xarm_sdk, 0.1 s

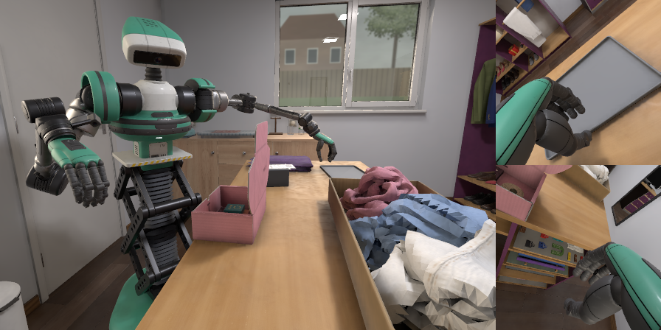R 460 -341 937, 3 -1 -100, 93 35 2, 36, tips 14 21 124, 21 72 125, 4 73 125, -12 73 122, -27 75 109. L 398 692 874, 0 0 -100, -74 -67 0, 27, tips 15 -26 124, 21 -67 126, 3 -68 126, -12 -68 121, -28 -70 109. Base. Camera 1120 -455 1131, -73 65 -21, 66 75 -1
right.set_servo_cartesian([460.0, -340.9, 937.3, 178.7, 0.9, 110.8])
right.set_gripper_position(319)
right.move_thumb(14.5, 21.2, 124.1)
right.move_index(20.7, 72.0, 125.2)
right.move_middle(4.4, 72.6, 125.2)
right.move_ring(-12.4, 72.5, 121.9)
right.move_little(-27.4, 75.1, 109.0)
left.set_servo_cartesian([398.2, 691.7, 874.0, 180.0, -0.1, -48.2])
left.set_gripper_position(237)
left.move_thumb(14.9, -25.7, 124.5)
left.move_index(20.6, -67.2, 125.7)
left.move_middle(3.5, -67.9, 125.8)
left.move_ring(-12.5, -67.7, 121.5)
left.move_little(-27.8, -69.9, 109.4)
base.move(0.0, 0.0, 0.0)

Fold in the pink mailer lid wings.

right.set_servo_cartesian([460.0, -340.9, 937.2, 178.7, 0.9, 110.8])
right.set_gripper_position(320)
right.move_thumb(14.5, 21.0, 124.0)
right.move_index(20.7, 72.6, 125.3)
right.move_middle(4.3, 73.1, 125.2)
right.move_ring(-12.5, 73.1, 121.9)
right.move_little(-27.5, 75.0, 109.0)
left.set_servo_cartesian([401.4, 689.4, 876.1, 180.1, -0.4, -48.4])
left.set_gripper_position(236)
left.move_thumb(14.9, -25.7, 124.3)
left.move_index(20.6, -67.1, 125.7)
left.move_ring(-12.5, -67.9, 121.6)
left.move_little(-27.1, -70.1, 109.5)
base.move(0.1, 0.0, 0.0)
